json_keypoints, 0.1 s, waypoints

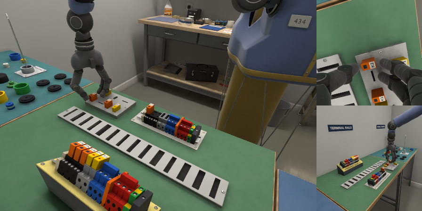R 443 -792 52, 0 0 -100, -79 61 0, 39, tips 0 -32 177, 15 30 178, -15 29 178. Camera 983 -429 418, -81 -15 -56, -21 98 5
{"arm": {"points": [442.9, -792.6, 172.0, 466.2, -810.2, 52.0, 419.8, -774.4, 52.1], "thumb": [0.0, -31.7, 177.0], "index": [15.2, 29.7, 178.4], "middle": [-15.2, 29.1, 178.3]}}

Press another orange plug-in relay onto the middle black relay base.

{"arm": {"points": [443.1, -792.2, 167.3, 466.6, -809.9, 47.3, 420.3, -774.1, 47.2], "thumb": [0.0, -31.8, 176.8], "index": [15.2, 29.8, 178.4], "middle": [-15.2, 29.2, 178.2]}}
